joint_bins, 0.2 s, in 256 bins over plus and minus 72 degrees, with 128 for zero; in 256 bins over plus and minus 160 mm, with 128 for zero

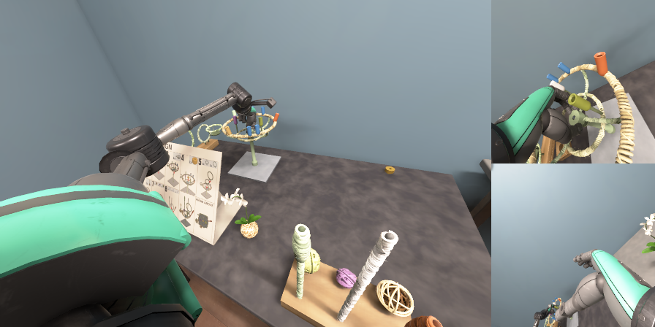R joints 35 63 19 121 -73 51 -99, 471 -222 535, 12 99 4, 99 -12 -5, 96, tips 15 -12 123, 21 106 124, 4 106 125, -13 107 122, -28 104 102. L joints 88 73 -70 74 51 -65 38, 601 606 196, -1 19 -98, -81 -57 -10, 23, tips 15 -28 124, 24 -65 125, 6 -67 125, -10 -43 56, -22 -42 51. Torso joints 180. Base. Head 48 28. Camera 153 69 520, 48 66 -57, 73 -67 -15

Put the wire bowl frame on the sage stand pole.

128 128 128 128 128 128 128 255 128 128 128 128 128 128 128 128 128 128 128 128 128 128 128 127 128 128 128 128 129 128 22 128 128 128 128 128 128 128 128 128 128 128 128 128 128 128 128 128 128 128 128 128
